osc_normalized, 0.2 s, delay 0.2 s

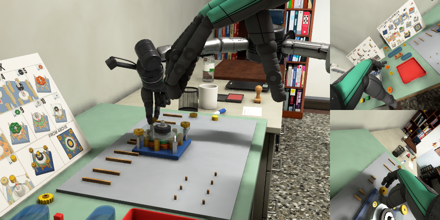R 663 -276 80, -1 0 -100, 4 -100 0, 28, tips 14 25 124, 24 68 125, 5 69 125, -9 40 60, -21 39 54. L 423 292 307, 0 0 -100, -100 0 0, 96, tips 15 12 123, 21 -106 124, 4 -106 125, -13 -107 122, -28 -104 102. Base. Camera 401 732 408, 21 -94 -28, -98 -22 1

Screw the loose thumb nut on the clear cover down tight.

[-0.003, 0.002, 0.000, 0.009, 0.006, 0.647, 0.39, 0.000, 0.000, 0.000, 0.000, 0.000, 0.000, 0.000, 0.000, 0.000, 0.000, 0.000, 0.009, -0.002, -0.001, 0.010, 0.000, 0.000, 0.000, 0.000, 0.000, 0.000, -1.00, 0.000, 0.000, 0.000, 0.000, 0.000, 0.000, 0.000, 0.000, 0.000, 0.000, 0.000, 0.000, 0.000, 0.000, 0.000, 0.000, 0.000, 0.000]
